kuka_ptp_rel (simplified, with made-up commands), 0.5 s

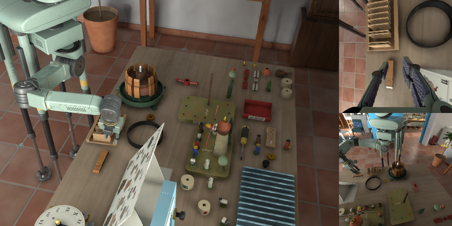R joints 68 104 -84 96 -59 103 -88, 649 -120 117, -28 16 -95, 84 52 -16, 36. Torso joints 608. Base. Camera 1572 -804 1251, -49 56 -66, 74 67 2

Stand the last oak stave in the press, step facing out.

PTP_REL {A1 8.85, A2 -7.19, A3 -2.27, A4 -0.06, A5 -8.17, A6 -7.12, A7 -10.03}
